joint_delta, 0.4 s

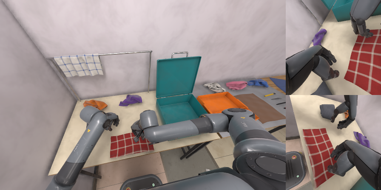R joints 42 53 -78 135 35 -74 56, 361 -38 96, -25 -18 -95, 76 57 -31, 28, tips 17 25 123, 26 69 125, 6 69 125, -15 69 121. L joints 3 22 -26 122 24 -88 1, 454 126 93, -17 11 -98, -78 59 20, 28, tips 16 -25 124, 26 -69 125, 6 -69 125, -15 -69 121. Torso joints 725. Base. Head -10 45. Camera 130 -14 682, 70 -12 -71, -17 -98 0

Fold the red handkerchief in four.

R526470474486520536392501t500500500i500499500m500499500r500500500 L501541512504605520364501t500500500i500501500m500500500r500501500 B500500500
